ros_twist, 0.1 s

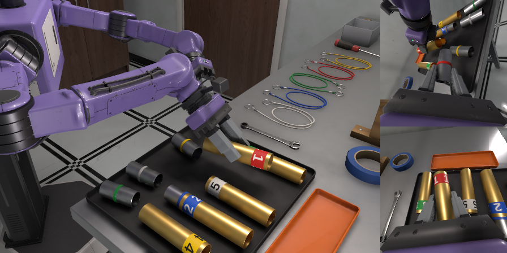R 548 -505 84, 54 -53 -66, -68 -73 3, 38. L 520 -312 89, 0 -90 -44, -52 38 -77, 35. Camera 322 -1074 553, 17 81 -56, 98 -21 0

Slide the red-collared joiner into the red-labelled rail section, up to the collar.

right_twist: {linear: {x: -0.042, y: 0.027, z: 0.001}, angular: {x: -0.21, y: -0.01, z: 0.71}}
right_gripper: {position: 0.000}
left_twist: {linear: {x: 0.000, y: 0.000, z: 0.000}, angular: {x: 0.00, y: 0.00, z: 0.00}}
left_gripper: {position: 0.025}
